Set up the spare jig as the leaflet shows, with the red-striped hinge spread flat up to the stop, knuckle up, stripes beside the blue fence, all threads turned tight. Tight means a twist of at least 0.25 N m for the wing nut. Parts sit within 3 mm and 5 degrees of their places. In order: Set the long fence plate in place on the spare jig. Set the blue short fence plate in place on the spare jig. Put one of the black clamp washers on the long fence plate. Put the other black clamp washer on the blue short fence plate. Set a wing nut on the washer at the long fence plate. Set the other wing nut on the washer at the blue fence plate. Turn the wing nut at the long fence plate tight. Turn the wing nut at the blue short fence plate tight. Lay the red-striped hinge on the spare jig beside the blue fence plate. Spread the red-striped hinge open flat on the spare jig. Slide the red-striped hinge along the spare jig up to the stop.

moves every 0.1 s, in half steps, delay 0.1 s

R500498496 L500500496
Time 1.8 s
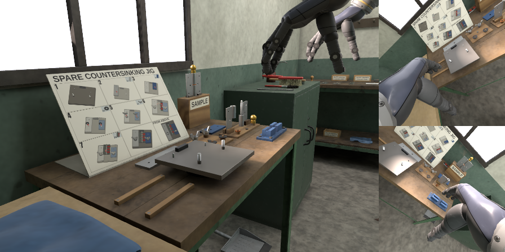C515 R603502447500600500414500551096t515488623i521606624m504606625r487607622l472604602e675508451 L552505374500600500586500448096t515512623i521394624m504394625r487393622l472396602e624510362

hold
R500500496
Re502500502 Le502498502
hold
Re504498502 L502500498e504498502
Re506498502 Le506498504
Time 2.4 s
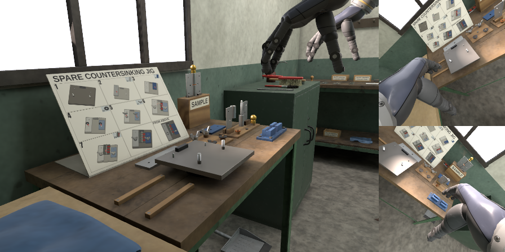C515 R603502447500600500414500551096t515488623i521606624m504606625r487607622l472604602e675508452 L552505374500600500586500448096t515512623i521394624m504394625r487393622l472396602e624509362

Re506494504 Le506494502
R502500498e508496505 Le508494503
Re508496503 Le508494503
Re508494503 Le506494500
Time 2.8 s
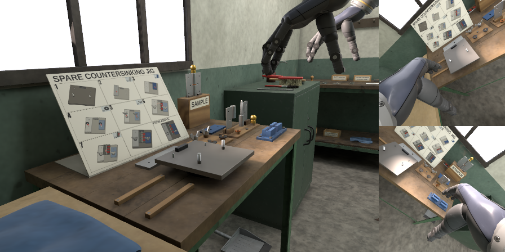C515 R603502447500600500414500551096t515488623i521606624m504606625r487607622l472604602e676507452 L552505374500600500586500448096t515512623i521394624m504394625r487393622l472396602e625508363

Re506494502 Le504494500
Re506492502 Le508490503
Re506496500 Le506494499
Re506494500 Le504494498
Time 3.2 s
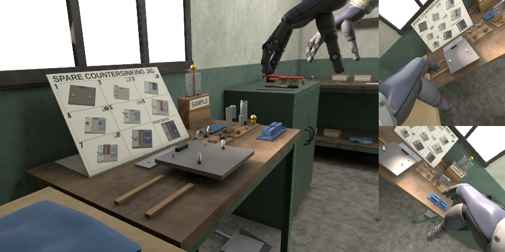C515 R603502447500600500414500551096t515488623i521606624m504606625r487607622l472604602e678505453 L552505374500600500586500448096t515512623i521394624m504394625r487393622l472396602e627506363

Re510490501 Le508490499
Re510492499 Le510492499
Re508492499 Le510490497
Re510490497 Le510488497
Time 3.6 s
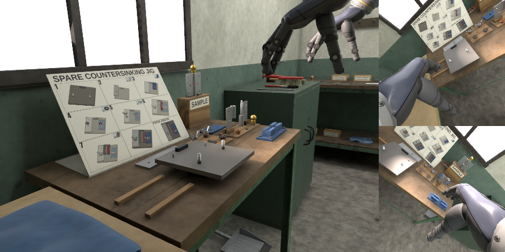C515 R603503447500600500414500551096t515488623i521606624m504606625r487607622l472604602e680503453 L552505374500600500586500448096t515512623i521394624m504394625r487393622l472396602e629505363

Re512488497 Le510488497
Re510490497 Le508490497
Re508492497 Le506490495
Re508490495 Le508488495
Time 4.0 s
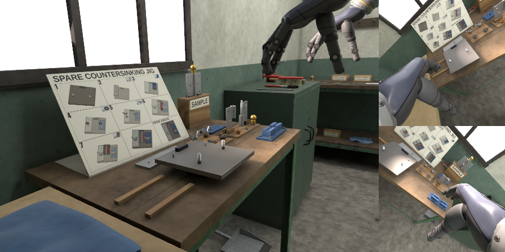C515 R604503447500600500414500551096t515488623i521606624m504606625r487607622l472604602e683501452 L552505374500600500586500448096t515512623i521394624m504394625r487393622l472396602e631502362

Re510488495 Le510488495
R500498496e510490495 Le508488495
Re508490495 Le507488493
Re506492495 L500498496e504490494
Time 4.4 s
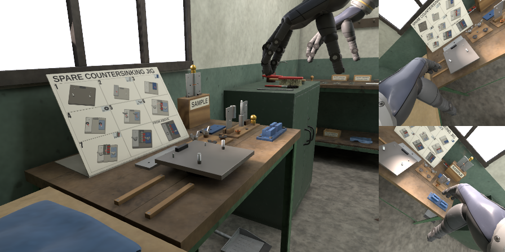C515 R603503447500600500414500551096t515488623i521606624m504606625r487607622l472604602e685499451 L552505374500600500586500448096t515512623i521394624m504394625r487393622l472396602e634499361

Re504494496 Le502494496
R502496498
Re500496498 Le500496498
hold
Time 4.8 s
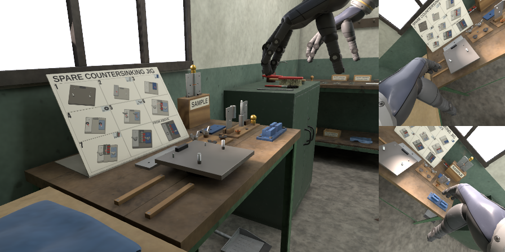C515 R603503447500600500414500551096t515488623i521606624m504606625r487607622l472604602e687497450 L552505374500600500586500448096t515512623i521394624m504394625r487393622l472396602e635498360

R500498496
hold
hold
hold
B504498501
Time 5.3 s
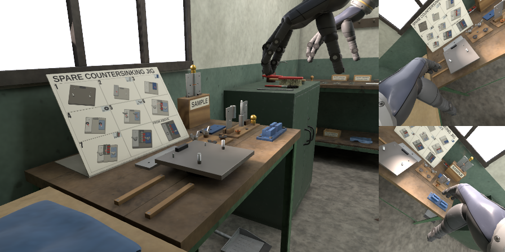C515 R603502447500600500414500551096t515488623i521606624m504606625r487607622l472604602e687497450 L552505374500600500586500448096t515512623i521394624m504394625r487393622l472396602e635498360

B511496503
B519492505
B527489507
B535486509
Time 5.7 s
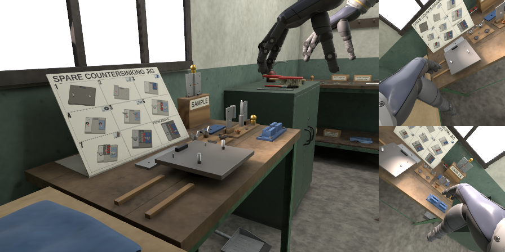C515 R600502449500600500414500551096t515488623i521606624m504606625r487607622l472604602e683497454 L549505376500600500586500449096t515512623i521394624m504394625r487393622l472396602e632498363

B542483510
B547481512
B551480513
B553479514
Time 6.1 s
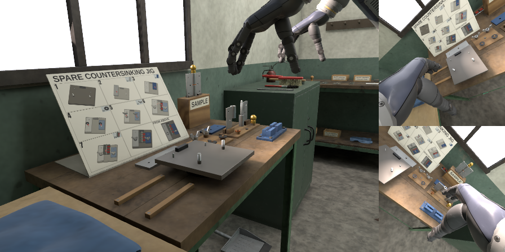C515 R584502463500600500412500548096t515488623i521606624m504606625r487607622l472604602e667497469 L536505388500600500588500452096t515512623i521394624m504394625r487393622l472396602e619498377

B555478514
B556478515
B556478514
B554479514
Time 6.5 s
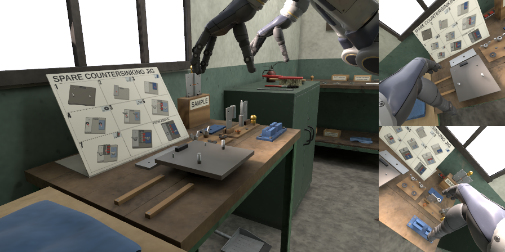C515 R563502479500600500410500544096t515488623i521606624m504606625r487607622l472604602e645497489 L517505402500600500590500456096t515512623i521394624m504394625r487393622l472396602e601498395

L502498496 B550480513
B545482512
L504496494 B539484510
B533487508
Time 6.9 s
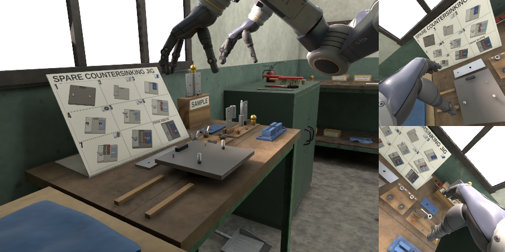C515 R541503493500600500409500540096t515488623i521606624m504606625r487607622l472604602e624497506 L499505415500600500591499459096t515512623i521394624m504394625r487393622l472396602e584498410

B526489506
B518492505
B509496503
hold
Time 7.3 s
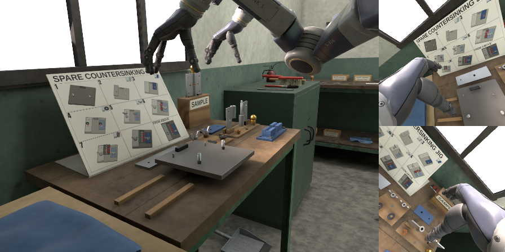C515 R530503500500600500408500539096t515488623i521606624m504606625r487607622l472604602e613497515 L490505421500600500592499461096t515512623i521394624m504394625r487393622l472396602e574498419

hold
hold
hold
hold
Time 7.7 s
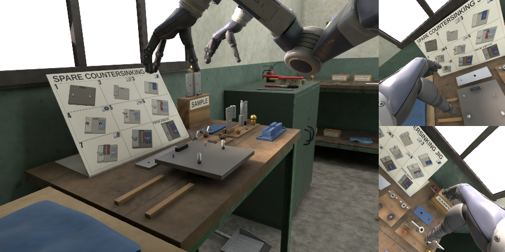C515 R531502500500600500408500538096t515488623i521606624m504606625r487607622l472604602e612497515 L490505421500600500592500461096t515512623i521394624m504394625r487393622l472396602e574498419

hold
hold
hold
R502498496 L502498496
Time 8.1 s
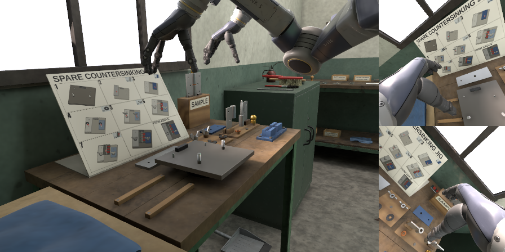C515 R530502500500600500408500538096t515488623i521606624m504606625r487607622l472604602e612497515 L489505421500600500592500461096t515512623i521394624m504394625r487393622l472396602e574498419

L498496498
L494488500504500504500
L488476501507498509500e486502497
L482464502509498511500e473510492
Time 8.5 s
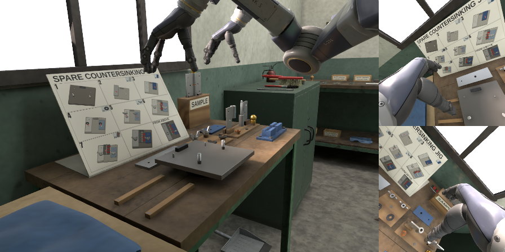C515 R530502500500600500408500538096t515488623i521606624m504606625r487607622l472604602e612497515 L489504421499600501592501461096t515512623i521394624m504394625r487393622l472396602e573497419

L476452504511500515500e465512489
L471442506512500519500e463508489
L471434508516500521500e459508487
L473424510516502523500e451510482
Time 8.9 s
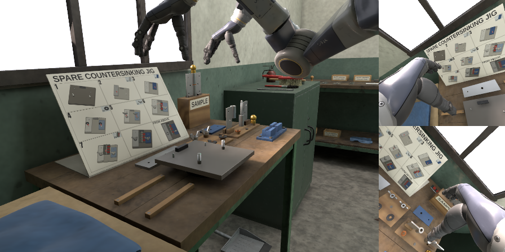C515 R530502500500600500408500538096t515488623i521606624m504606625r487607622l472604602e612497515 L483494423488599508592514463096t515512623i521394624m504394625r487393622l472396602e567499417

L475418512516506525500e444512475
L481418516516508527500e444514471
L488420521514510527500e441516465
L498424526512514527500e439516461
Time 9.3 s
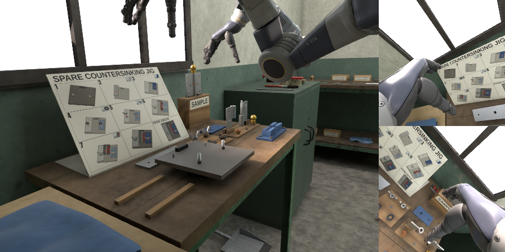C515 R530502500500600500408500538096t515488623i521606624m504606625r487607622l472604602e612497515 L477477427470593520586535462096t515512623i521394624m504394625r487393622l472396602e555501412

L505434531510516525500e438516455
L511448533506518521500e438516449
L515466535501522518500e437514441
L517484534495522516500e437514433
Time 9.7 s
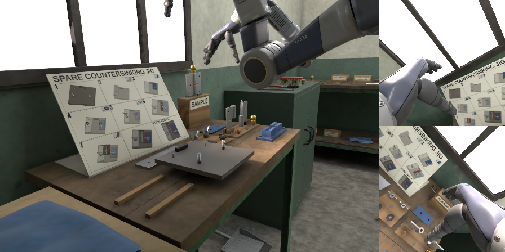C515 R530502500500600500408500538096t515488623i521606624m504606625r487607622l472604602e612497515 L477462435457585530573552456096t515512623i521394624m504394625r487393622l472396602e542504403

L514504527491522513500e440514427
L508522521487522511500e444512421
L507542515484520505500e449510415
L505562508480520498500e455508412
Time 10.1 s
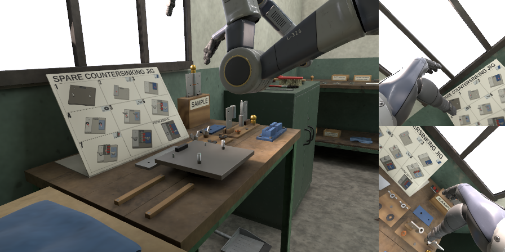C515 R530503500500600500408500538096t515488623i521606624m504606625r487607622l472604602e612497515 L479462442453583531558555441096t515512623i521394624m504394625r487393622l472396602e529507387

L506578502478518494500e463510413
L506590495479516488500e469506413
L507600487479514484500e477508414
L508604477480512480500e485506418
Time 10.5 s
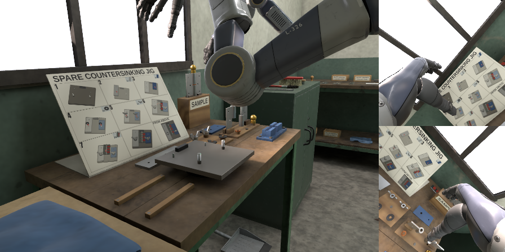C515 R530503500500600500408500538096t515488623i521606624m504606625r487607622l472604602e612497515 L481479443460589522552542426096t515512623i521394624m504394625r487393622l472396602e520508368

L510602471482510476500e490504425
L513598467484508475500e494502429
L515592463486504475500e499502438
L517584463486502475500e500502446
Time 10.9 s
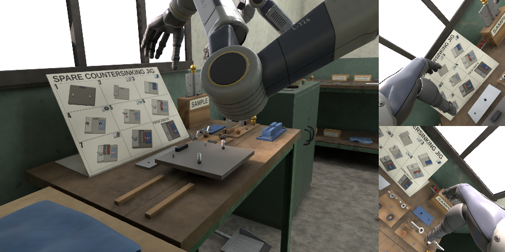C515 R530502500500600500408500538096t515488623i521606624m504606625r487607622l472604602e612497515 L483502437476596512551522417096t515512623i521394624m504394625r487393622l472396602e518510351

L517574465488502477500e502502454
L515560467492500481500e503500460
L514548473493500483500e505500468
L512536479495500488500e504500478
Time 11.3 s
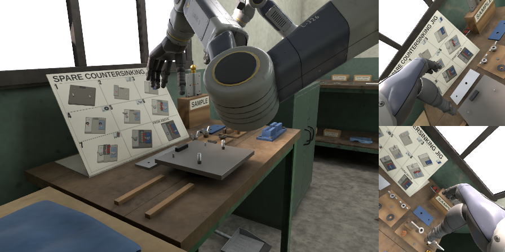C515 R530502500500600500408500538096t515488623i521606624m504606625r487607622l472604602e612497515 L487519430493600503553506415096t515512623i521394624m504394625r487393622l472396602e518510341

L509522485497500492500e501500488
L505510492498500496500e500498496
L502502496
hold
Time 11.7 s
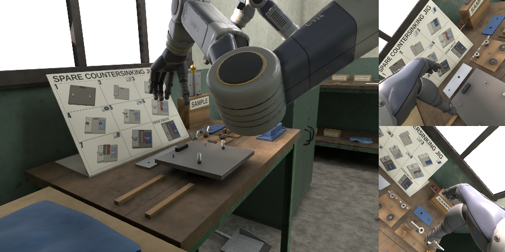C515 R530502500500600500408500538096t515488623i521606624m504606625r487607622l472604602e612497515 L489525427500600500553500415096t515512623i521394624m504394625r487393622l472396602e519510337

L502498498
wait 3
L502498496
hold
hold
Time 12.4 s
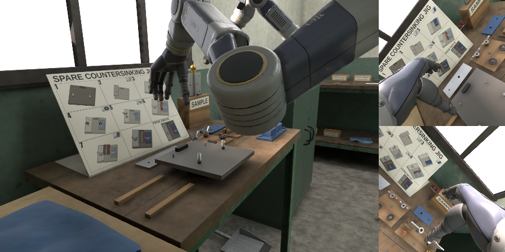C515 R530502500500600500408500538096t515488623i521606624m504606625r487607622l472604602e612497515 L489525426500600500553500415096t515512623i521394624m504394625r487393622l472396602e519510337

L502498498
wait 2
Li499500500m500505500r500501500
Li497500500m500529496r500518501l500505503
Li496500500m501553477r500547490l503533506
Li496500500m502552460r502562461l507560489
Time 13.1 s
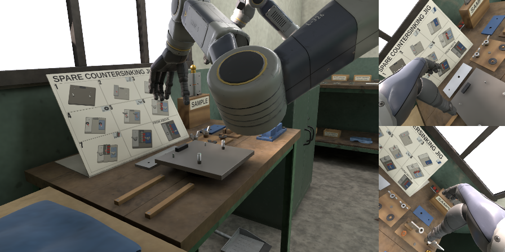C515 R530502500500600500408500538096t515488623i521606624m504606625r487607622l472604602e612497515 L489525426500600500553500415096t515512623i520394624m504404625r488398622l472397603e519510337

Li497500500m502530456r503543450l507556460
Lr502517459l502528455
Lm500501489l501504471
Lm500500497r500500494l501499492
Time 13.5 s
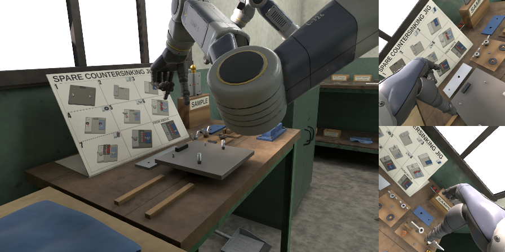C515 R530502500500600500408500538096t515488623i521606624m504606625r487607622l472604602e612497515 L489525426500600500553500415072t515512623i516395624m506456577r490460573l478463571e519510337

L502500498t500497501i500503501r500500497l501500496
L496516504498512500500t500489501i500511501
L487534509496528498500t500489501i500512501
L479558514494546498500t500489500i500511496
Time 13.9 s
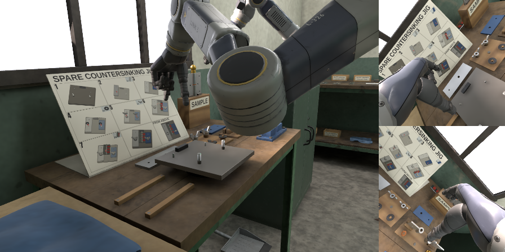C515 R530502500500600500408500538096t515488623i521606624m504606625r487607622l472604602e612497515 L489526427500600499550500413065t515508624i515401626m506456575r490460566l479461560e519511337

L472578520492560497500t500491496i500508493
L470588524492568499500t500494497i500505493
L468588525492570499500t500495493
L470582524492568501500t500494501i500505501m500500499r500499500l500500499
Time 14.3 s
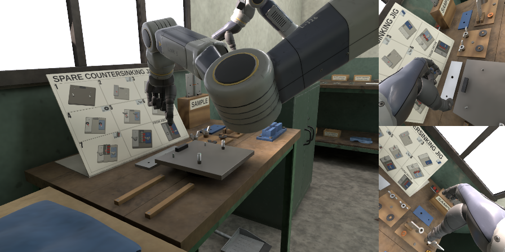C515 R530502500500600500408500538096t515488623i521606624m504606625r487607622l472604602e612497515 L483542431501600493510493401044t515494622i516415619m506456575r490460566l479461560e519511343

L472576520492562503500t500501501i499500500m500501500l500499500
L479562514494550503500t498500497
L485544509496536504500t498500496
L492524503498520502500t500500496
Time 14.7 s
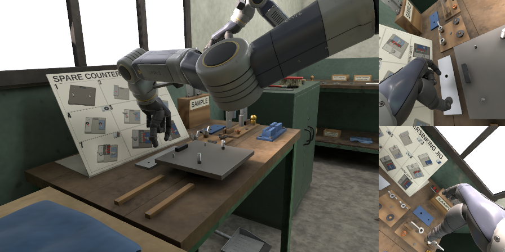C515 R530502500500600500408500538096t515488623i521606624m504606625r487607622l472604602e612497515 L477559436496599488465487407041t515492621i515416619m506457574r490460566l479461560e517505361

L498508498500508502500t501500499m500499500l500501500
hold
hold
L502516496
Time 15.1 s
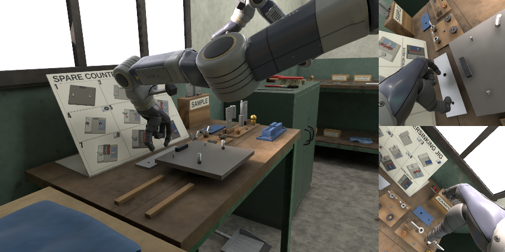C515 R530502500500600500408500538096t515488623i521606624m504606625r487607622l472604602e612497515 L476562436494599487457486411041t515491617i515415618m506456574r490459566l478461560e517504366

L502532496
L504534496
L502524494
L495512484
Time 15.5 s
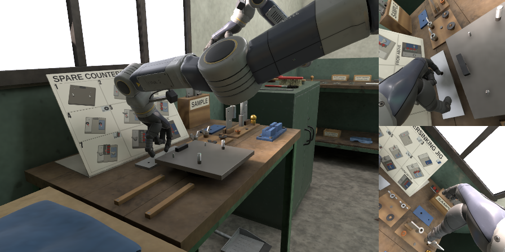C515 R530502500500600500408500538096t515488623i521606624m504606625r487607622l472604602e612497515 L476567436494599487457486411041t515491617i515415618m506456575r490459566l478461560e518505367

L489508469
L482508456
L478508448
L475508442498498500500i501507501
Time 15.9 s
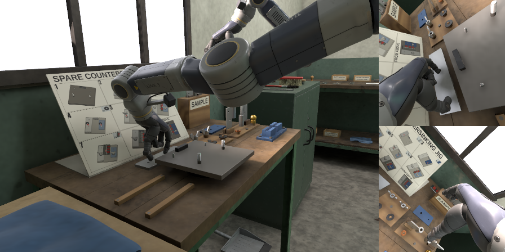C515 R530502500500600500408500538096t515488623i521606624m504606625r487607622l472604602e612497515 L474568433494599489457487411044t515491617i514409618m506456575r490459566l478461560e518506365

L475510440i502511501e492496473
L475510438i502514501
L475510438i502515500
L477510442i502512500
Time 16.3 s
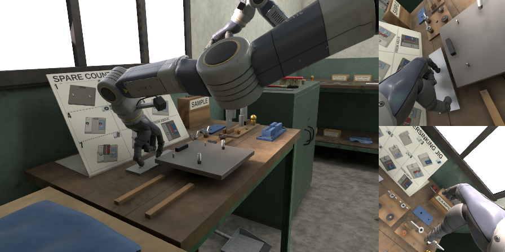C515 R530502500500600500408500538096t515488623i521606624m504606625r487607622l472604602e612497515 L469568422494599490457488410043t515491617i515410618m506456575r490459566l478461560e517506359

L477508444
L478504448
L482500454
L491486469i500503501
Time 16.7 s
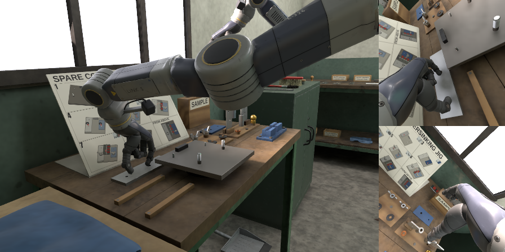C515 R530502500500600500408500538096t515488623i521606624m504606625r487607622l472604602e612497515 L464568412494599489457488411039t515491617i516419617m506456575r490459566l478461560e516505355

L497472486498494500500i500501501
L504472500502472500500i499496500
L506482504504452500500i499494500
L505492506506440499500e519534445
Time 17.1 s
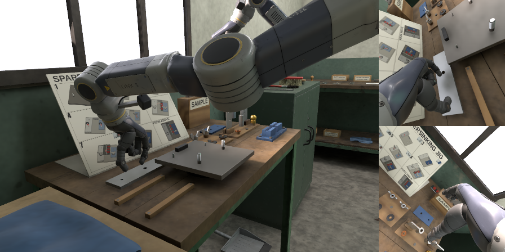C515 R530502500500600500408500538096t515488623i521606624m504606625r487607622l472604602e612497515 L462564409495599488466487407039t515491617i516420618m506456575r490459566l478461560e516506350

L505494508506434499500e522532450
L507496509508430501500i500499500e526536454
L505496508508430501500
L507496509508432501500
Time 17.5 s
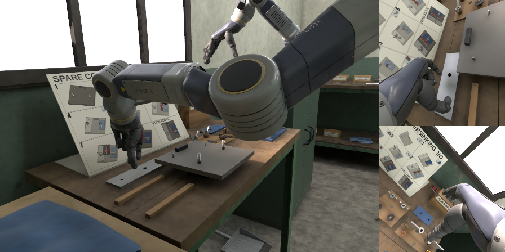C515 R530502500500600500408500538096t515488623i521606624m504606625r487607622l472604602e612497515 L463563411500600492513492401041t515491617i515415618m506456575r490459566l478461560e521514338

L507494509508432503500
L507496509506434504500
L505496508506440504500
L505498506504456502500
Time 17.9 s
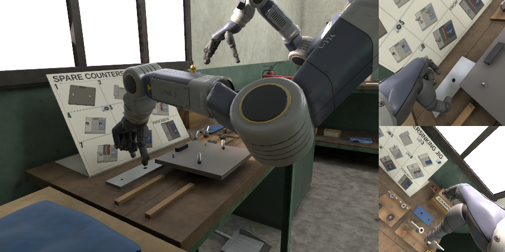C515 R530502500500600500408500538096t515488623i521606624m504606625r487607622l472604602e612497515 L465562413501600498559497420041t515491617i515415618m506456575r490459566l478461560e527521333

L504498504502470500500
hold
L502498500500496502500
hold
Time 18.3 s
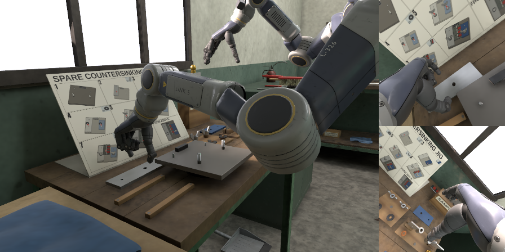C515 R530502500500600500408500538096t515488623i521606624m504606625r487607622l472604602e612497515 L465562415500600500577500436041t515491617i515415618m506456575r490459566l478461560e529524334

L502500498500500500500
L502502498
L502514498500494498500
L504528500500490498500
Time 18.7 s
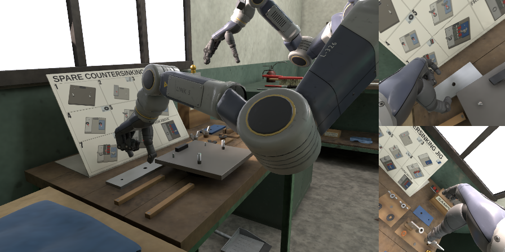C515 R530502500500600500408500538096t515488623i521606624m504606625r487607622l472604602e612497515 L465562415500600500577500436041t515491617i515415618m506456575r490459566l478461560e529524334

L504534500500490500500
L502534498e506508502
L502530498e504504500
L500520498
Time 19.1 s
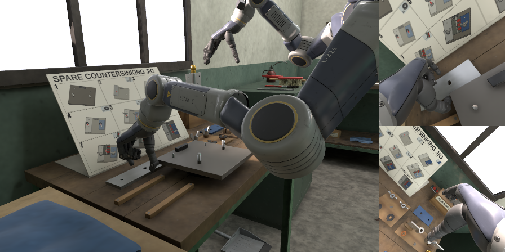C515 R530502500500600500408500538096t515488623i521606624m504606625r487607622l472604602e612497515 L465569415501600500581499441041t515491617i515415618m506456575r490459566l478461560e531526335

L502510498
L502508498
hold
hold
